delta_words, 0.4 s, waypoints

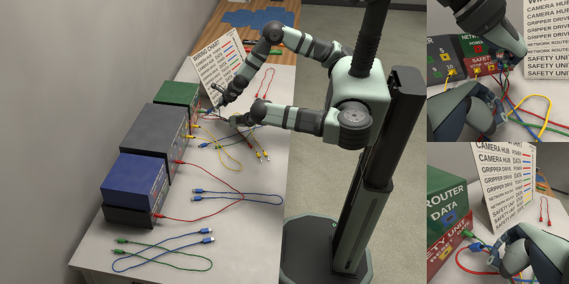R 7 979 1403, -54 84 -4, 27 21 94, 0, tips 15 30 91, 16 42 92, 6 38 53, -8 36 47. L 94 1029 1353, 1 76 65, 100 -1 0, 0, tips 15 -33 90, 16 -42 91, 6 -36 58, -8 -35 51. Base. Camera 1867, -1 65 76, 100 1 0

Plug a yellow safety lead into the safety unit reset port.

R right 0 tipaway 0 open 1t501508496i502492495m500500500r500499501 L left 4 down 19 away 3t501499499i500502499m500500500r500501501 B500500500
